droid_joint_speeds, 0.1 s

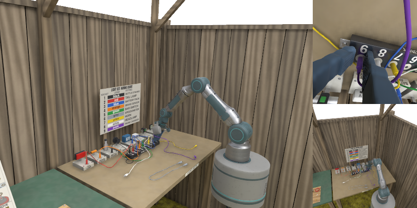R joints 8 44 96 16 24 -16, 686 -67 882, 30 7 -95, 9 99 10, 20. Torso joints 188. Base. Camera -190 1524 1619, 47 -85 -23, -87 -49 5

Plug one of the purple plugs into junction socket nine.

[-0.02, -0.04, 0.01, -0.13, 0.06, 0.09, 0.78, 0.000, 0.000, 0.000, 0.00]
